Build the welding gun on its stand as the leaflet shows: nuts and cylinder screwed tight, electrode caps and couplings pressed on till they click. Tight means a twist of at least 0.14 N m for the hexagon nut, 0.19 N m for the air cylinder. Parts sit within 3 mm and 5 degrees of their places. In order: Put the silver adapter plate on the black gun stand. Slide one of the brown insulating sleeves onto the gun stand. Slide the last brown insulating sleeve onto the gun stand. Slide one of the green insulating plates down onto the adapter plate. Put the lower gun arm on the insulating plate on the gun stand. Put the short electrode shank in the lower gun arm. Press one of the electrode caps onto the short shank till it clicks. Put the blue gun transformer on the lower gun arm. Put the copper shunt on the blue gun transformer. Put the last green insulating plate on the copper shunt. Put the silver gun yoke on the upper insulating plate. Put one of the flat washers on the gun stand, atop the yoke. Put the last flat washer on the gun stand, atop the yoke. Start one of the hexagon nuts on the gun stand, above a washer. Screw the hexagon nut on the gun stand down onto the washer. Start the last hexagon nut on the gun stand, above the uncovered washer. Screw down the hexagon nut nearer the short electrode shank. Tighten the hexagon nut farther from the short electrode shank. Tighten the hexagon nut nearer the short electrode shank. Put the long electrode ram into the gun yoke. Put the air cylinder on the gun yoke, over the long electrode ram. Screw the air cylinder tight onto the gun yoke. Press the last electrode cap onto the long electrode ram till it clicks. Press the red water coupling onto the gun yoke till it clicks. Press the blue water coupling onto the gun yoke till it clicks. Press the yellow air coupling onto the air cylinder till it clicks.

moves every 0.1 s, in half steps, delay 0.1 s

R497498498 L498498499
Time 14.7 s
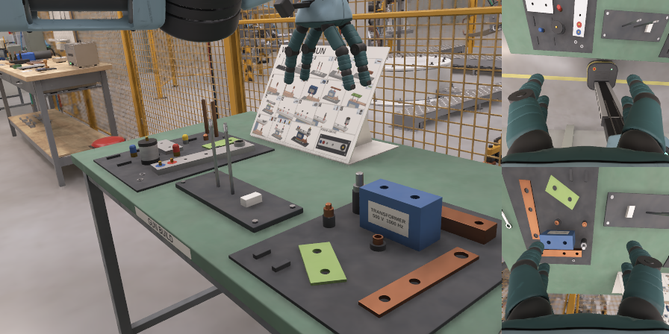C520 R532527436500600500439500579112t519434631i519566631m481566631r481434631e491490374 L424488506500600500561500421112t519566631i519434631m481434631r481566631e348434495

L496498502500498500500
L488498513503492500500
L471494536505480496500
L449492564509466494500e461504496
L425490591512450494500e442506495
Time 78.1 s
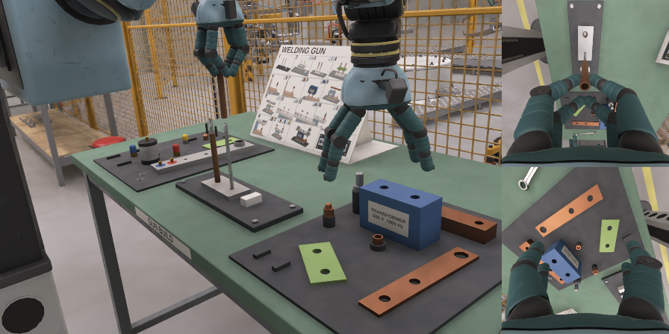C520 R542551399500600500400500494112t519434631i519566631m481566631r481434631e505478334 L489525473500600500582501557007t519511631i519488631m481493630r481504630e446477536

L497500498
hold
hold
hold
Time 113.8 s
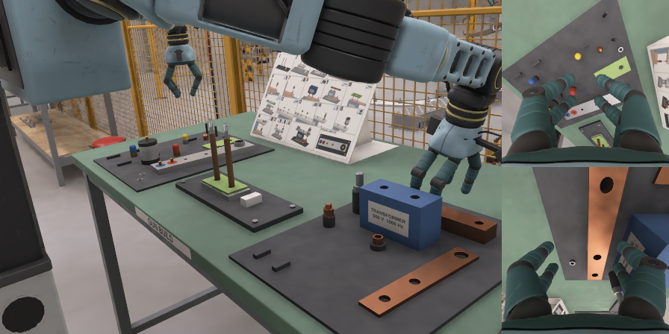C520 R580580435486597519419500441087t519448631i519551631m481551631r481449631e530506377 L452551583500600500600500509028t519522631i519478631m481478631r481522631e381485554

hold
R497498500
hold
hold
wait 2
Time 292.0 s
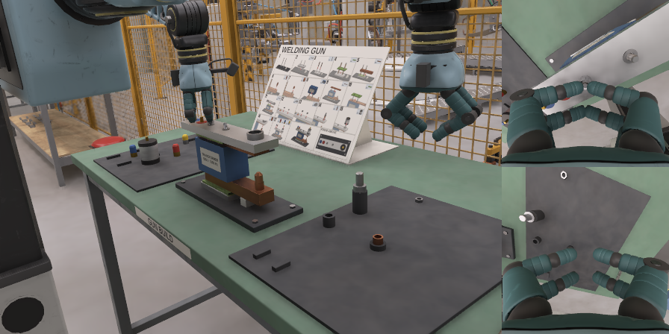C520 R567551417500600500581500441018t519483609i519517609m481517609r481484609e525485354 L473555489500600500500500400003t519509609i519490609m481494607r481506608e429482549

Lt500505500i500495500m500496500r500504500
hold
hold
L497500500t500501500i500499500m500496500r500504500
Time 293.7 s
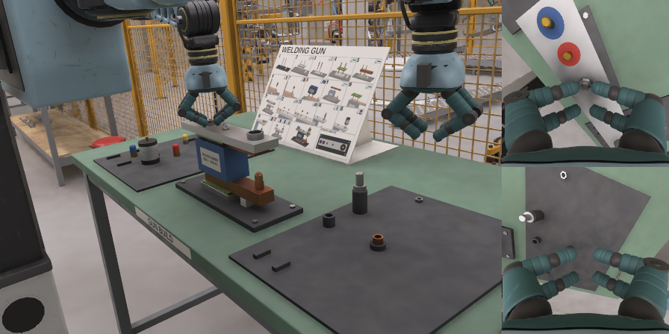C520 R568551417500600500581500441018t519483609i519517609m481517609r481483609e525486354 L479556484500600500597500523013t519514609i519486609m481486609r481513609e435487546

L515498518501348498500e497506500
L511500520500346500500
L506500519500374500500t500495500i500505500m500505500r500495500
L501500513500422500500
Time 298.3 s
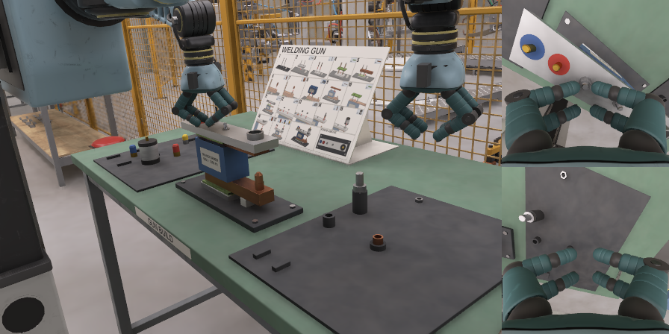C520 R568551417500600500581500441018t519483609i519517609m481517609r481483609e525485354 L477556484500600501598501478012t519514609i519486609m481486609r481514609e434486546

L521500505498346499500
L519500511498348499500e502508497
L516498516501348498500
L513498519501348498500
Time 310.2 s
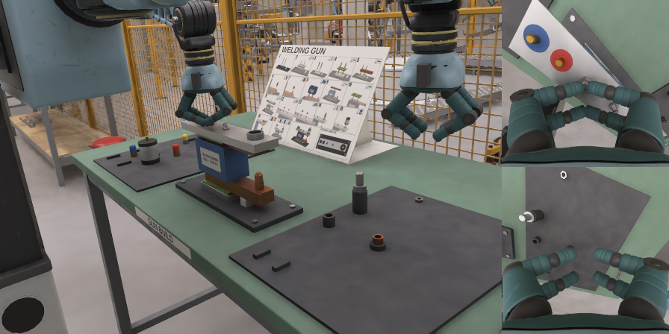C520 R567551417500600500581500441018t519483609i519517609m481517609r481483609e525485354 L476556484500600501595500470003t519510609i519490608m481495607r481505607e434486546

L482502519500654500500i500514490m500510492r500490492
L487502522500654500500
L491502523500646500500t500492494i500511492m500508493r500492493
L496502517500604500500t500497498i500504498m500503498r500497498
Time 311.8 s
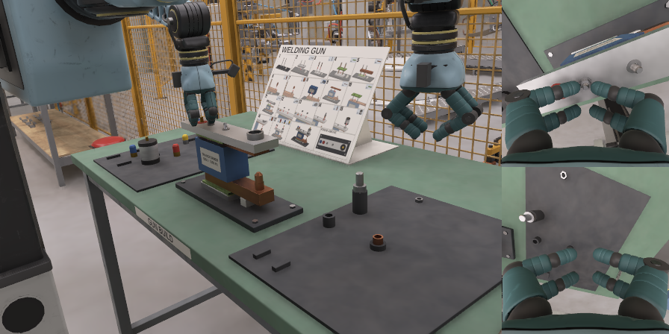C520 R568551417500600500581500441018t519483609i519517609m481517609r481484609e525485354 L474556487499600500534501406011t519514609i519486609m481487608r481513609e431483548

L516498484498348499500
L518500488498348499500
L521500495500348500500
L522500501500346500500
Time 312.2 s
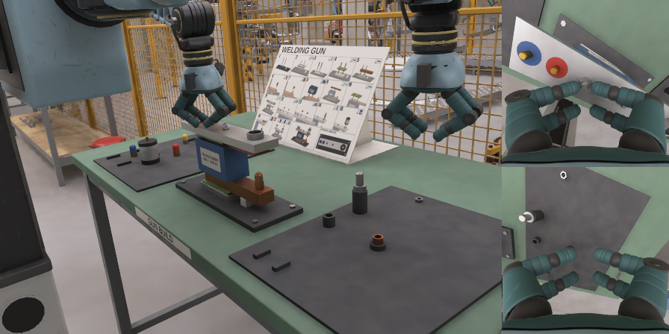C520 R568551417500600500581500441018t519483609i519517609m481517609r481484609e525486354 L476556484500600500594500467011t519514609i519486609m481486609r481514609e434486546

L521500505501346498500
L517500510501346498500e500510500
L516500516501348498500e496508502
L511498520500348500500e492506504
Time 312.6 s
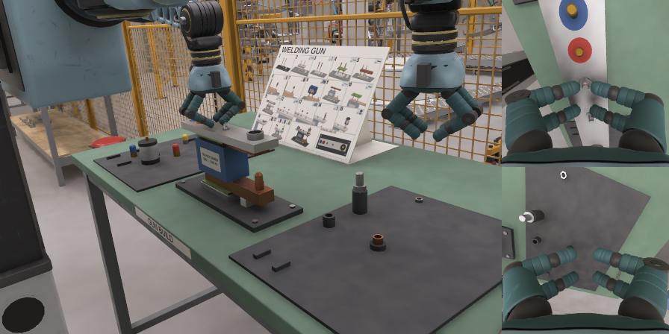C520 R568551417500600500581500441018t519483609i519517609m481517609r481483609e525485354 L480556485500600500584500554011t519514609i519486609m481486609r481514609e435489545

L508500520500356500500t500495500i500505500m500505500r500495500
L504500515500396500500
Li500505500m500505500
L498500503t500502500i500499500m500505500r500495500
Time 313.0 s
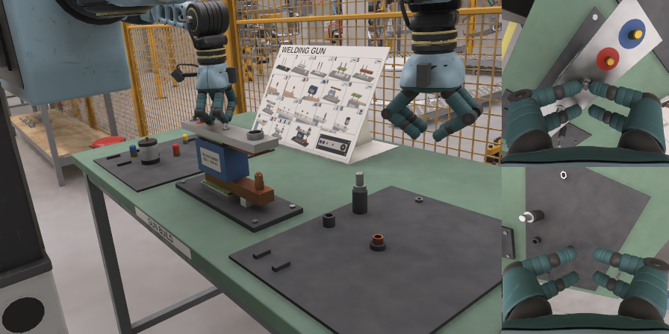C520 R568551417500600500581500441018t519483609i519517609m481517609r481483609e525485354 L482556488499600500525500597008t519512609i519488609m481488609r481512609e434490546

Lm500505500r500495500
Lt500500501i500501499m500503500r500497500
L496500499500508497500t500496498i500505497m500503497r500498497
L493500493500550497500r500498497
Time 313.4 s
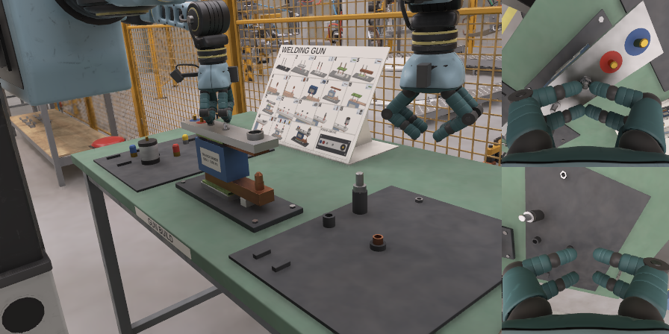C520 R568551417500600500581500441018t519483609i519517609m481517609r481483609e525485354 L483556488499600500510500600007t519512609i519489609m481493610r481507609e434490546

L492500484500598500500i500505498
L487502481500634500500t500497499
L482502480500648500500i500505498m500503498r500497498
L479502485500654500500t500496498m500504497e507482497
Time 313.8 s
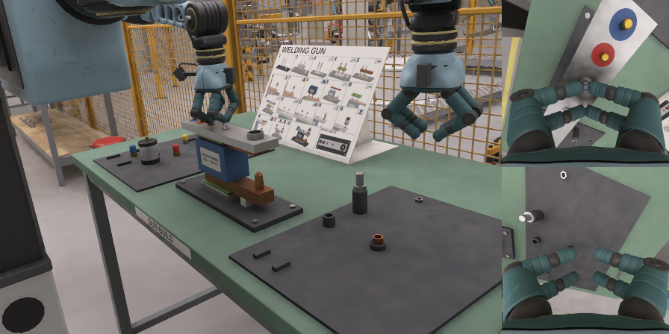C520 R568551417500600500581500441018t519483609i519517609m481517609r481483609e525485354 L482556486500600500551500586004t519510608i519490608m481494608r481506608e435489545

L475502490500654500500i500506497r500496497
L472502495500654500500
L473502500500654500500t500495497i500507496m500505496r500495496
L474502506500654500500
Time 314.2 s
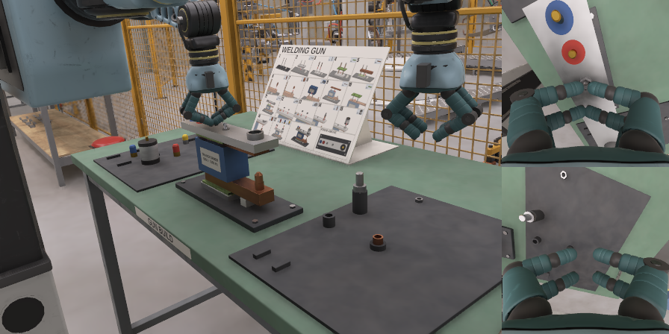C520 R568551417500600500581500441018t519483609i519517609m481517609r481483609e525485354 L478556484500600501599500514003t519510608i519490608m481494608r481506607e435487545

L476502510499656502500t500494496i500508495m500506495r500494496
L477502515499656502500e483482510
L482502519499656502500i500509494m500507495r500493495
L487502522500654500500t500493496i500510494
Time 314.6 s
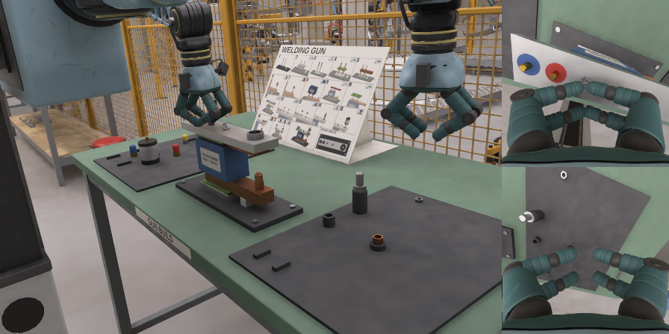C520 R567551417500600500581500441018t519483609i519517609m481517609r481484609e525485354 L475556485500600500573500431003t519510608i519490608m481494607r481506607e433485547

L491502523500646500500t500493495i500511493m500508494r500492494
L496502517500604500500
L496502509502558501500t500492494i500512492m500509493r500491493
hold
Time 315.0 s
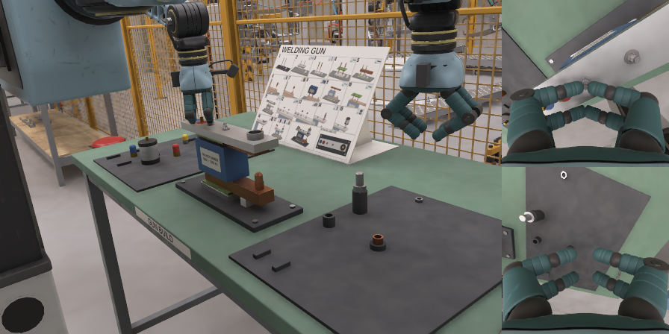C520 R567551417500600500581500441018t519483609i519517609m481517609r481483609e525485354 L473556489500600500500500400003t519510608i519490608m481494607r481505607e429482549

L497502500t500491493i500513491m500510492r500490492
hold
Li500514490m500511491
Lt500495497i500508496m500506496r500495496
Lt500499500i500499500m500499500r500501500
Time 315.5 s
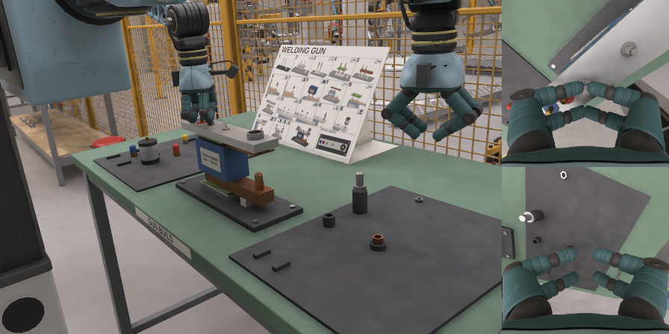C520 R568551417500600500581500441018t519483609i519517609m481517609r481483609e525485354 L473556489500600501490501400003t519510608i519490609m481495607r481505607e429482549

Lt500502500i500498500m500498500r500502500
Lt500505500i500495500m500496500r500504500
Li500496500
Lt500503500
Lt500500501m500497500r500503500
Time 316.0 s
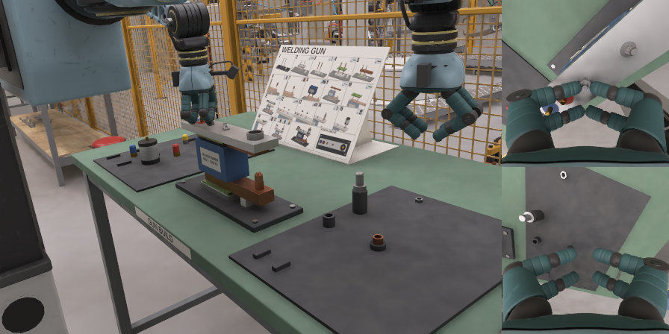C520 R568551417500600500581500441018t519483609i519517609m481517609r481483609e525485354 L473556489500600501490501401010t519513608i519487608m481491607r481509607e429482549

Lt500499500m500496501r500504501
L498500496498472499500
L498500489498426499500m500497501r500503501
L501500481500382500500t500501500i500500501r500502501e516508494
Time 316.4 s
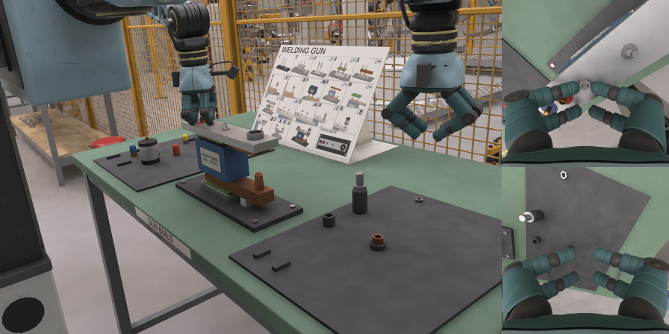C520 R568551417500600500581500441018t519483609i519517609m481517609r481484609e525485354 L473556489500600500498500400011t519513609i519486608m481488608r481512608e429482549

L505500479500358500500m500499501r500501501e519510491
L509498480500350500500e520512489
L514498483500348500500e521512488
L516500487500346500500
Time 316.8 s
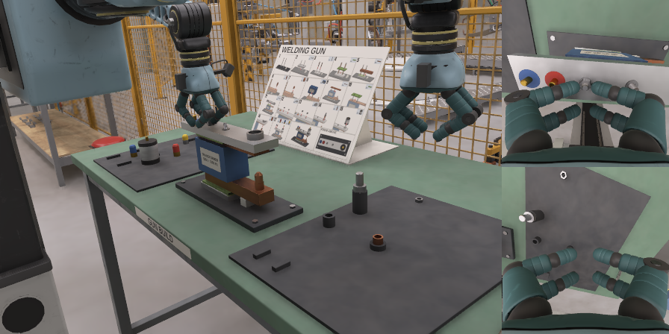C520 R568551417500600500581500441018t519483609i519517609m481517609r481483609e525485354 L475556485500600500571500430013t519514609i519486609m481486609r481514609e432484547

L519500491501346498500
L521500498501346498500
L520500502501348498500
L520500509500348497500
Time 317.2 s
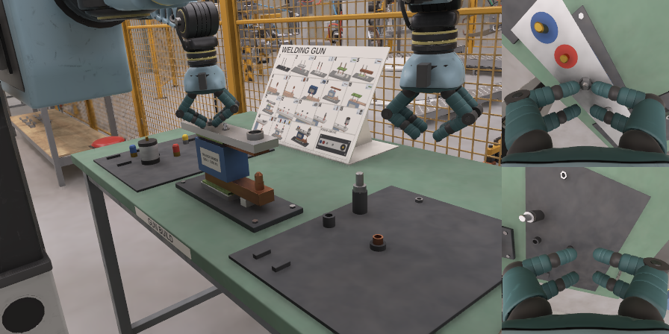C520 R568551417500600500581500441018t519483609i519517609m481517609r481484609e525486354 L478556484499600501599500512013t519514609i519486609m481486609r481514609e435487546

L518498513500348497500
L515500518498348499500
L511500520500346500500e492508504
L505500518500374500500t500495500i500505500m500505500r500495500
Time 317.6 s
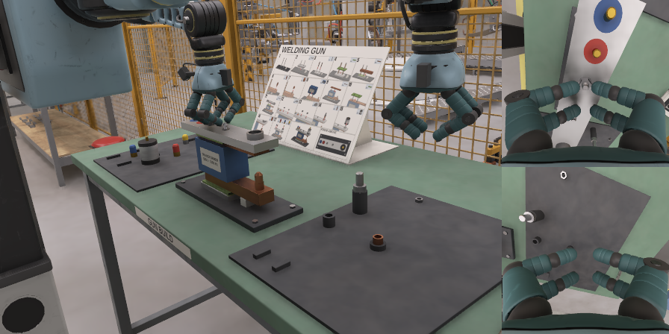C520 R568551417500600500581500441018t519483609i519517609m481517609r481484609e525486354 L482556486500600500562500578013t519514609i519486609m481486609r481514609e435490545

L501498513500422500500
Li500505500m500505500
L497500500500490500500t500501500i500500499m500505500r500495500
Lm500505500r500495500
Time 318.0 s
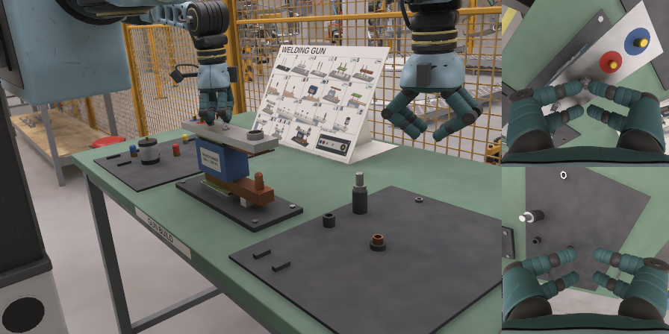C520 R568551417500600500581500441018t519483609i519517609m481517609r481483609e525485354 L482556488500600500511500599006t519511609i519489610m481490609r481510609e434490546

L497502500r500495500
Lt500497498i500505497m500503497r500497497
Lr500498497
hold
L497500500
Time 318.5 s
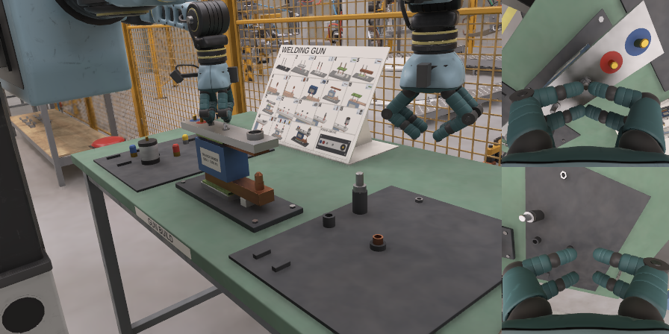C520 R568551417500600500581500441018t519483609i519517609m481517609r481484609e525485354 L483556488499600500510500599004t519510608i519490608m481494608r481506608e434490546

Lt500497499i500504498m500503498
Li500505498r500497498
L497500498500510500500m500504497r500496497
L496500495500528500500i500506497
L495500494500546500500t500496498i500507496m500505496r500495497
L494502491498556499500
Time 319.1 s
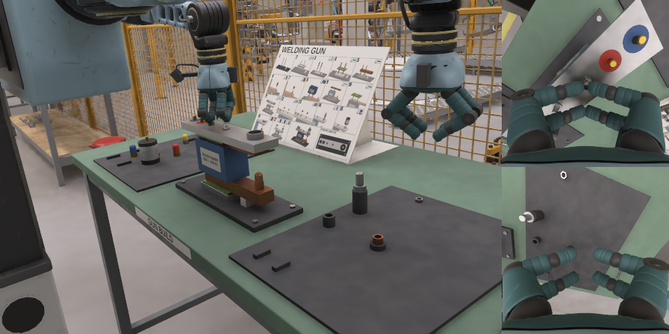C520 R568551417500600500581500441018t519483609i519517609m481517609r481484609e525485354 L482556488499600500515500599004t519510608i519491608m481494608r481506607e434490546

L494502491498560499500t500495497i500508495m500506496r500494496
L493502493498560499500t500494496i500509494m500507495r500494495
L491502491500560500500
L491502491501560498500i500510492m500508494r500493494
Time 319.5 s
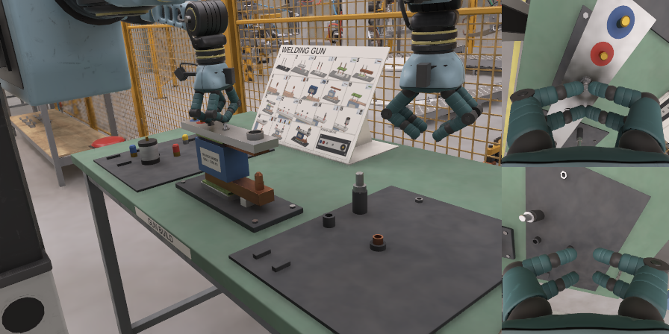C520 R567551417500600500581500441018t519483609i519517609m481517609r481484609e525485354 L482556486500600500550500587004t519510608i519490608m481494607r481506607e435490546

L490502493500562500500t500493495i500511492
L490502493500562500500
L489502495500562500500t500492494i500512491m500509492r500491493
L489502495500560500500e503488500
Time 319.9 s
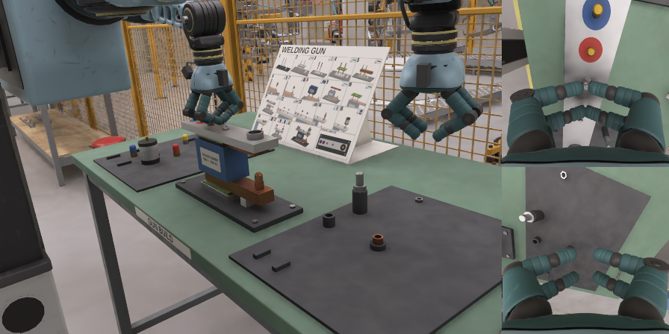C520 R568551417500600500581500441018t519483609i519517609m481517609r481483609e525485354 L481556485499600501577500564004t519511608i519490608m481495607r481506607e435489545

L489502495498560499500t500491494i500513490m500510492
L488502496498562499500m500510492r500490492
L488502496500562500500t500491493i500514489m500511491
L488502496500562500500t500490493r500489491
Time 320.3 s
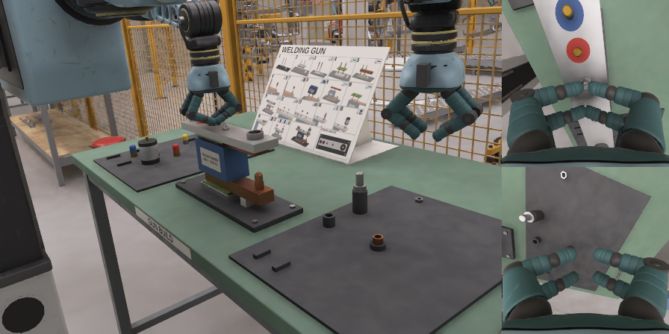C520 R567551417500600500581500441018t519483609i519517609m481517609r481483609e525485354 L479556484500600500594500534004t519510608i519490608m481495607r481505607e435487545

L488502499500560500500i500515487m500512490r500489490
L488502499500560500500
L487502501500562500500t500489492i500516486m500512489r500488489
L487502501499562502500
